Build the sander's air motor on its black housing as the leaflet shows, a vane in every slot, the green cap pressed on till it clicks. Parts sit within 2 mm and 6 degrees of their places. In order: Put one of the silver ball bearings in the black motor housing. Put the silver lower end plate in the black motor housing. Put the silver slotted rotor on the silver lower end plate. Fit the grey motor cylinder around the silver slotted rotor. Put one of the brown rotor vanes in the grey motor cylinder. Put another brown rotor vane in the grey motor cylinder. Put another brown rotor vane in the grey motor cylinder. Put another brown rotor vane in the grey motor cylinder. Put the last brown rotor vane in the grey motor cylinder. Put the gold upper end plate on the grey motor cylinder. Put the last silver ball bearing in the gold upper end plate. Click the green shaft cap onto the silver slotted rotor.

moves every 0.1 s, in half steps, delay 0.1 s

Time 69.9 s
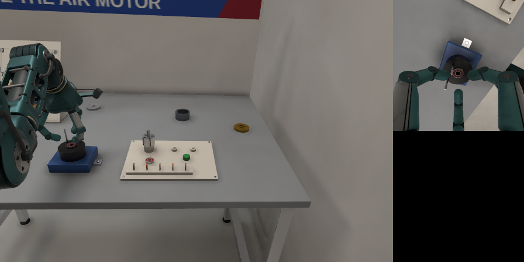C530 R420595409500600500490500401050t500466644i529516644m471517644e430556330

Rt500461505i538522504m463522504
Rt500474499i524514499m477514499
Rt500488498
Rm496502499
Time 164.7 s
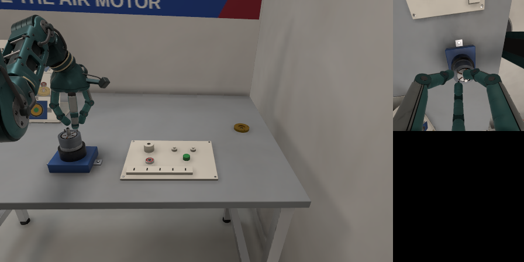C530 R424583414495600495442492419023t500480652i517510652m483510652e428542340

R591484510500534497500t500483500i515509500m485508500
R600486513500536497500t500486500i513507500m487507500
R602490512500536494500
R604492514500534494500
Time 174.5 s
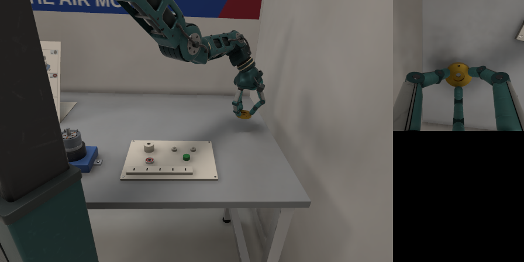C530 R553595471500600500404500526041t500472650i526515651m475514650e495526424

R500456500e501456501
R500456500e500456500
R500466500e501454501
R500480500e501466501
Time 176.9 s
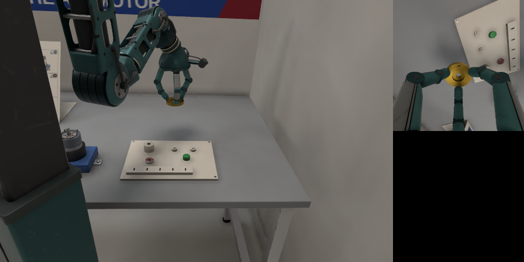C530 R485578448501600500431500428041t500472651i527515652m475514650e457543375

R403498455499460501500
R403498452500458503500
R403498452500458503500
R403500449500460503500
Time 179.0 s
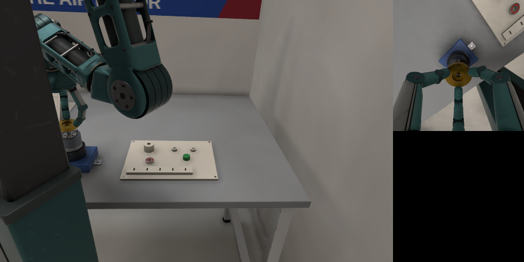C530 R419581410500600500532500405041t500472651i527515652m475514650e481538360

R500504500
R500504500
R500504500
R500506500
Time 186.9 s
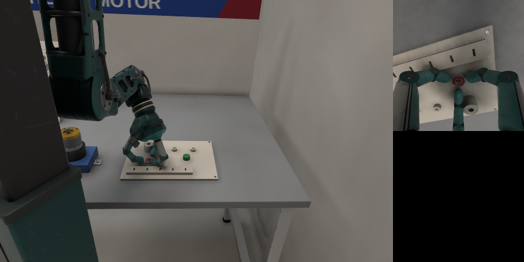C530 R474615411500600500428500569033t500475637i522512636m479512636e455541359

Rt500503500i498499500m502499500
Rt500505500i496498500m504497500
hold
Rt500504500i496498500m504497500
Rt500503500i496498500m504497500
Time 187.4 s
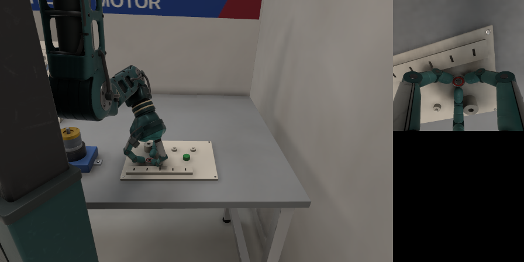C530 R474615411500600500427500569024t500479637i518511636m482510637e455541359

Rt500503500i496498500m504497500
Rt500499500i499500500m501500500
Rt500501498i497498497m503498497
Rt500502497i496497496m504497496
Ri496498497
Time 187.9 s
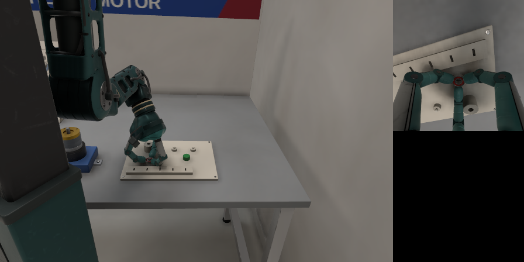C530 R474614411500600500427500569020t500481636i516509636m485509636e455541359

Rt500502499
hold
hold
R500478500
R499456501500498500500
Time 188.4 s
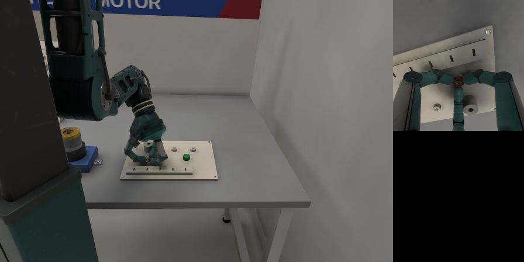C530 R474614411500600500427500569020t500481636i516509636m485509636e455541359

R492444506503484500500
R481442509504466498500
R465446517507450498500
R451452523511440500500
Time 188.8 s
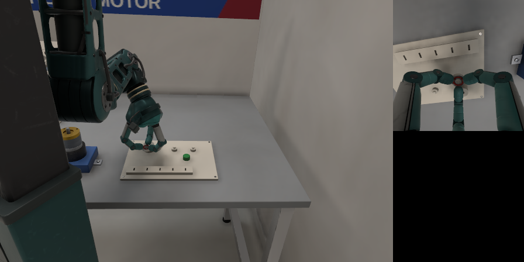C530 R471602413501600502417499556019t500481636i516509636m485509636e456541356

R440456524511436500500
R431458519508436500500
R421460515509434502500
R416462512509434502500
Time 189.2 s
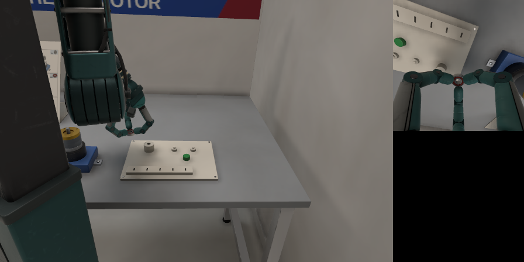C530 R458593418499600509401498512019t500481636i516509636m485509636e464540353

R414464508507434501500
R411466505506434500500
R411466500503434500500
R412468493501434499500
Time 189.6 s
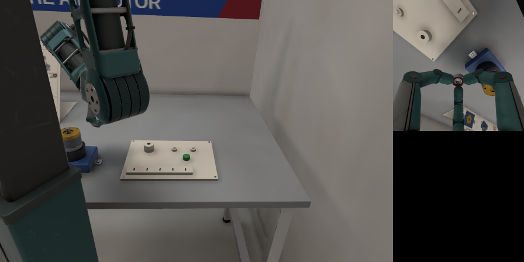C530 R437584419493599512409499459019t500481636i516509636m485509636e471540360

R417472484498436496500
R425478475495436493500
R445490463490442488500
R467506456487450485500
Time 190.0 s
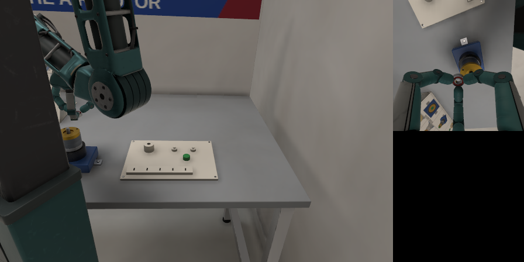C530 R422580414496600506437502423019t500481636i516509636m485509636e469541368

R483524468488468489500
R491534486494482497500
R496524499
hold
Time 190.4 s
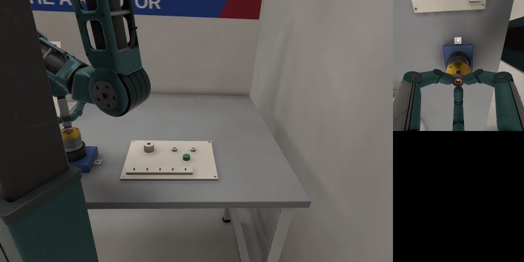C530 R419585409500600500451500413019t500481636i516509636m485509636e470542369

hold
R500500500m503498499
hold
R500504500
R500506500
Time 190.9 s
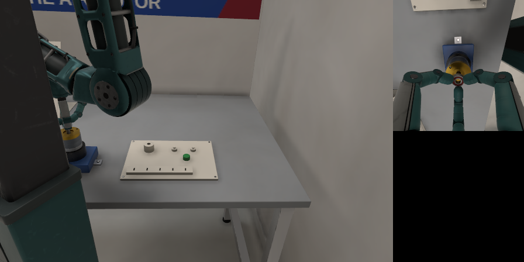C530 R419585410500600500451500413019t500481636i516509636m485509636e470541369

R500506500
R500504500
R500504500
R500504500
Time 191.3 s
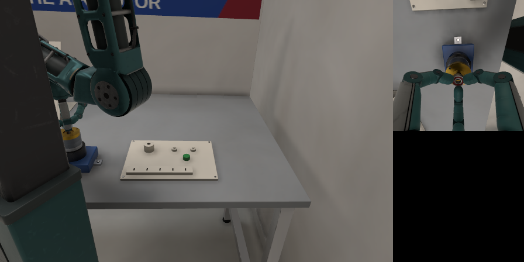C530 R419587410500600500450500413019t500481636i516509636m485509636e470541369

R500506500
hold
R501504499
hold
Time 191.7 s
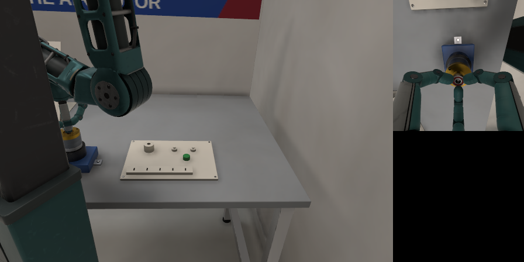C530 R419587410500600500450500413019t500481636i516509636m485509636e471541369

R500500500i497497499m503498498
hold
hold
hold
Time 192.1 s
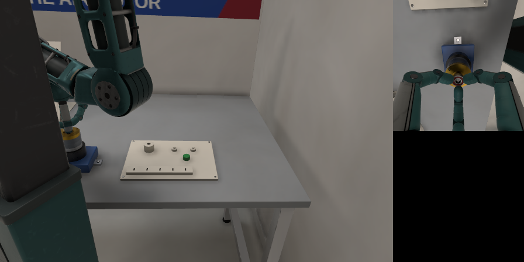C530 R419588410500600500451500413019t500481636i516509636m485509636e471541369

R500510500
R500518500
R500516500499500501500
hold
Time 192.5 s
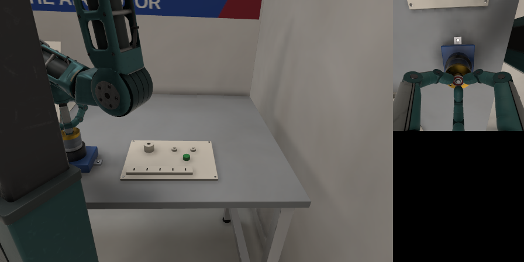C530 R419590410500600500450500413019t500481636i516509637m485509636e471541368

R500504500i497497497m503497497
R500504500i498498498m502498498
Rt500501499i499499499m501499499
Rt500500499i501500500m499500500
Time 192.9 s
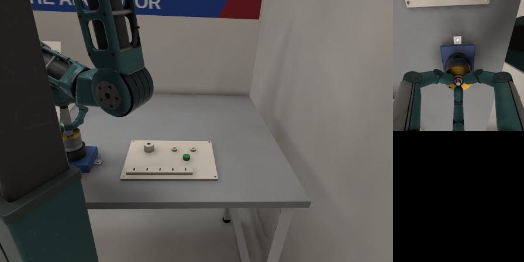C530 R419591410499600500450499413019t500481636i516509636m485509636e471541368

Rt500498499i501501500m499501500
Rt500497500i502501500m498501500
Rt500495501i505503500m494503500
hold
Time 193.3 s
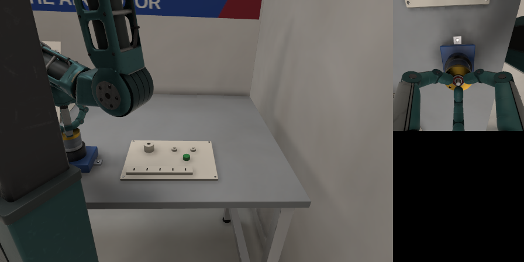C530 R419591410499600500450499413022t500479635i517510636m484509636e471541368

hold
hold
hold
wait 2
R500468500t500500501
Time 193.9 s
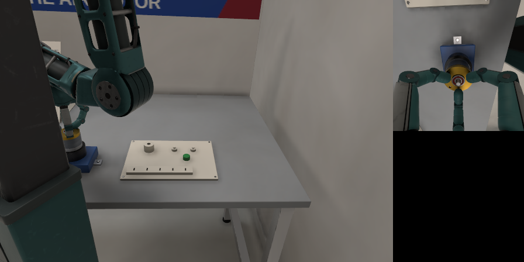C530 R419591410499600500450499413032t500476636i521512636m479512636e471541368

R504440501500502500500i499500500
R522444512500514500500t500501500
R545468522500528500500
R565490527500534500500
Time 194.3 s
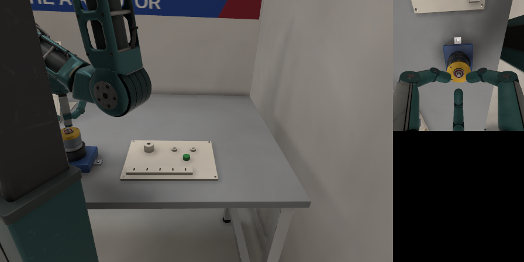C530 R422581411499600500445499417031t500476636i521512636m479512636e470541367

R576504526500536497500
R585514526500536497500
R589518524501536499500
R590522523501536499500
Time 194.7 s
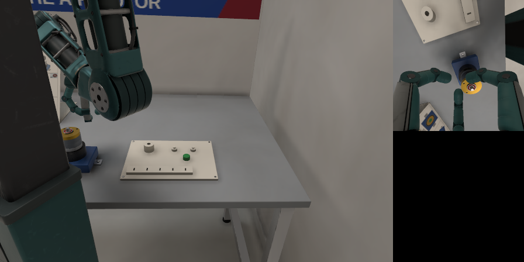C530 R439582417499600499425499434031t500476636i521512636m479512636e471540358

R593526520501536496500
R591528516500536492500
R590530512501534487500
R582528508499530483500
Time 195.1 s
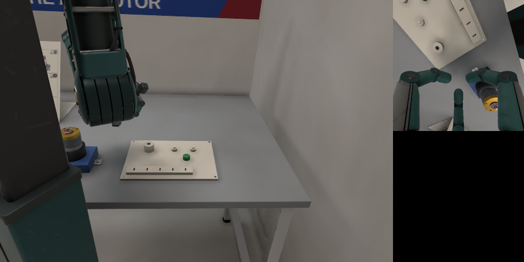C530 R456587420501600499412500453031t500476636i521512636m479512636e466539352

R575526504496528480500
R571526503495526482500
R572528501495526485500
R581532498495530490500
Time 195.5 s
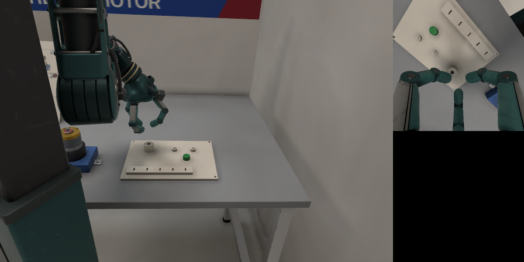C530 R474593420512599494404510474031t500476636i521512636m479512636e459540354

R586534495498532496500
R575530492506528505500
R556524492512522514500
R552524488515522516500
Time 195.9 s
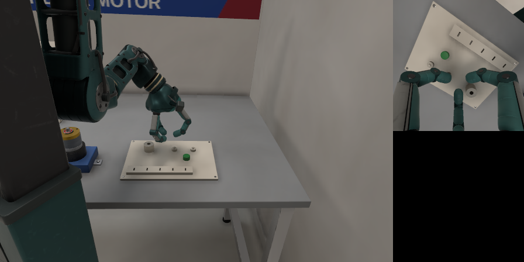C530 R490600419509599493400509495031t500476636i521512636m479512636e452541358

R555530488513522515500
R546534491509520508500
R532536494504516501500
R515524495
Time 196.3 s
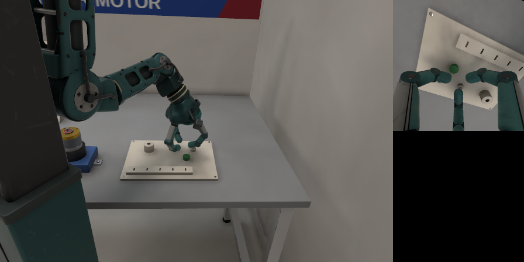C530 R499605417499600500400499509031t500476636i521512636m479512636e449541362

hold
R500500500
hold
hold
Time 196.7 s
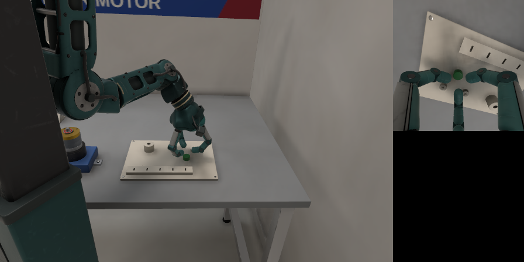C530 R501608416500600500401500513031t500476636i521512636m479512636e449542363

R501506501
R501514501
R501518501500502500500
R500518500
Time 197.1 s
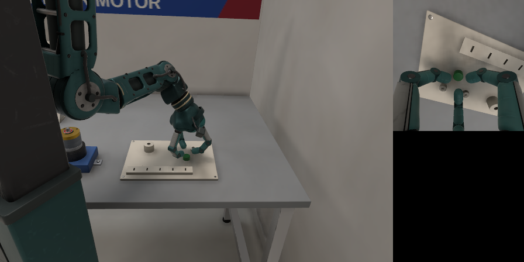C530 R501610416500600500401500513031t500476636i521512636m479512636e449542363

R500518500
R500518500
R500514500
R499510499
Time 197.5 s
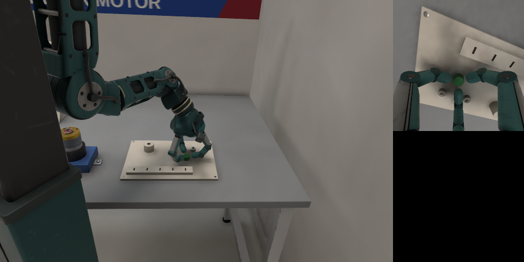C530 R501614416500600500401500514031t500476636i521512636m479512636e450542364

R500504500
hold
hold
Rt500504500i496498500m504498500
hold
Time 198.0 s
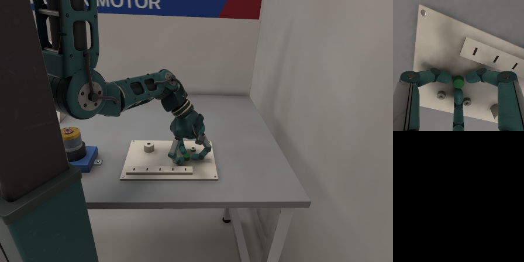C530 R501615416500600500401500514029t500477636i520512636m480512636e450542364

Rt500504500i496498500m504498500
Rt500503500i496498500m504498500
Rt500503500i496498500m504498500
Rt500503500i496497500m504498500
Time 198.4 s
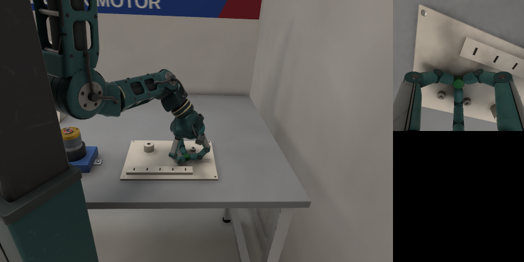C530 R501615416500600500401500514019t500482636i515509637m484509637e450542364

Rt500500499i498499498m502499498
Rt500504497i493496495m507496495
Rt500507494i489494491m511494491
Rt500508495i488493491m512493492
hold
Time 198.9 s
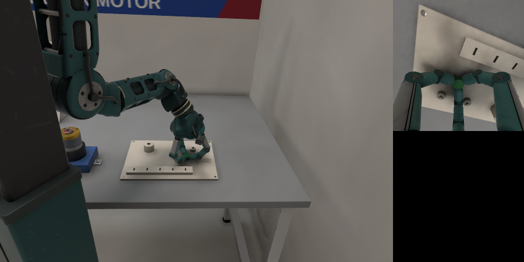C530 R501615416500600500401500514016t500483635i514508636m486508635e450542364

hold
R500478500
R497458500499498499500
R479450505497486497500
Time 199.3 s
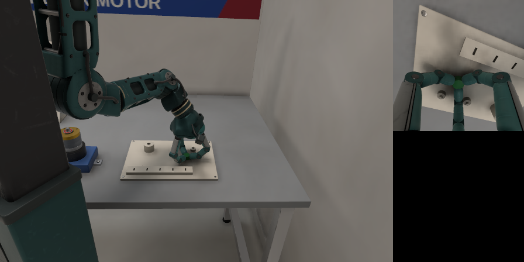C530 R501613416500600500401500514016t500483635i514508635m486508635e450542364

R459454509494476495500
R451462512488474489500
R450472511485476484500
R444474511489476485500
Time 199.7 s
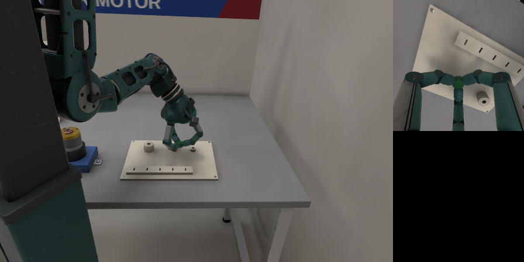C530 R493603418507600494400507498016t500483635i514508635m486508636e452541358

R435472511492474490500
R421466509497470494500
R410464507500466500500
R417466502503468508500
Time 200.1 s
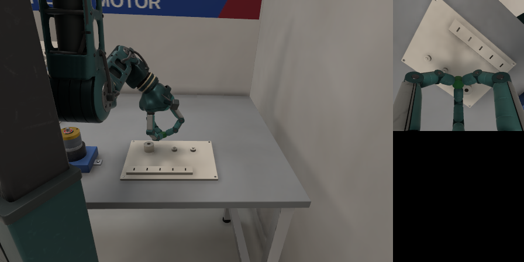C530 R479596420517598493404515477016t500483635i514508635m486508636e460540354

R425472499505470515500
R429474497505472521500
R426472495504472522500
R416470491501470517500
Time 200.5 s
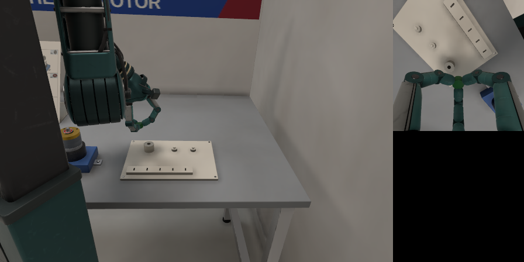C530 R464591421510600499409508459016t500483635i514508635m486508636e464539352

R407470489499466513500
R403472484498464509500
R403474479499462504500
R404476475500462503500
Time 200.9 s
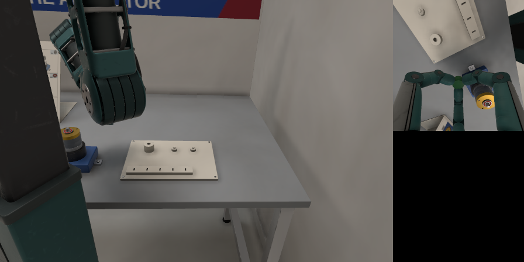C530 R445584418501600500421501439016t500483635i514508635m486508636e471539356

R408482470499464501500
R415492468497464503500
R427502471497464503500
R452522481499476501500
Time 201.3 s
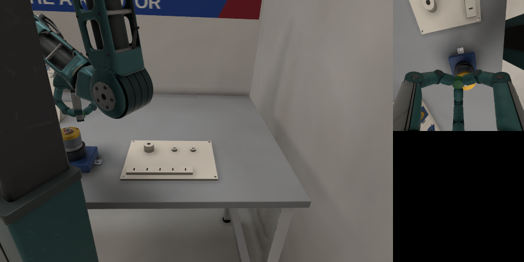C530 R426581412501600501440501420016t500483635i514508635m486508636e471541367

R478538491499488501500
R491530498
hold
Rt500506497m511493491
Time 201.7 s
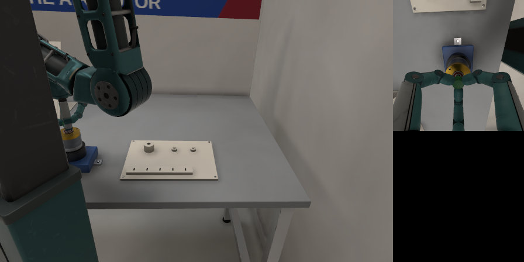C530 R419586409500600500451500413016t500483635i514508635m486508636e470541369

hold
hold
R501502501500500506500
R501504501500500511500
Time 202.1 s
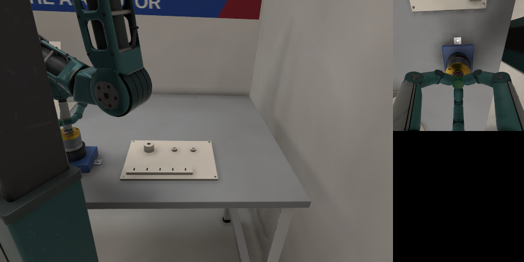C530 R419586409500600500450500413016t500483635i514508635m486508635e470541369

R501506499
hold
R500504500
R499506501
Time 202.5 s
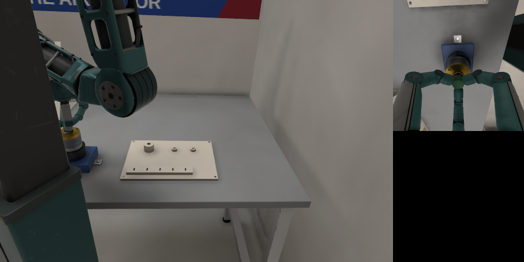C530 R419587409495600500451498413016t500483635i514508635m486508635e473541367

R500506500
R500506500
hold
hold
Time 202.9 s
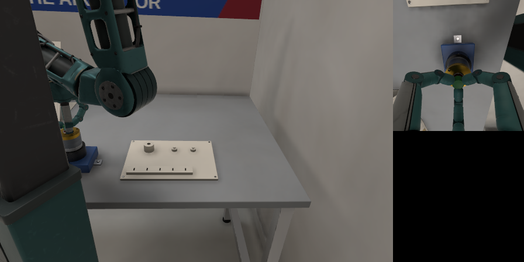C530 R419589410495600500450498413016t500483635i514508635m486508635e473541367

hold
R500502500
R500504500
R500506500
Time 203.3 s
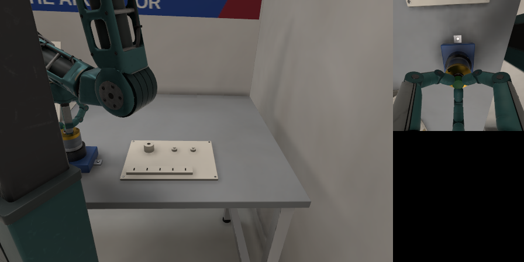C530 R419589410495600500450498413016t500483635i514508635m486508635e473541367

R500506500
R500506500
R500508500
R500508500497500500500
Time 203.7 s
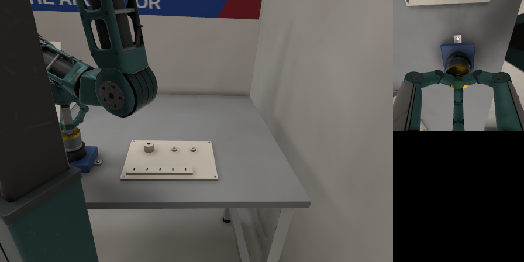C530 R419590409495600500451498413016t500483635i514508635m486508635e473541367

R500510500
hold
hold
R500502500i489493494m511492492
R500498500t500505498i492495495m509494494
